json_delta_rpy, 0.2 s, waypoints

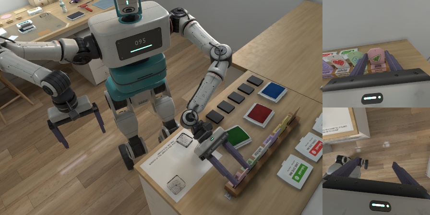R 374 -345 167, 0 0 -100, 0 -100 0, 128. L 734 90 80, 88 27 -39, 29 -96 0, 65. Base. Camera 974 -273 834, -64 26 -73, 45 89 -8

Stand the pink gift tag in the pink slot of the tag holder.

{"right": {"position": {"x": 0.8, "y": 0.4, "z": -0.4}}, "left": {"position": {"x": -59.4, "y": -17.9, "z": 26.3}, "rotation": {"roll": 0.1, "pitch": 0.1, "yaw": 0.0}, "grip": 0.67}, "base": {"forward": 0.1, "left": 0.0, "turn_left": 0.0}}
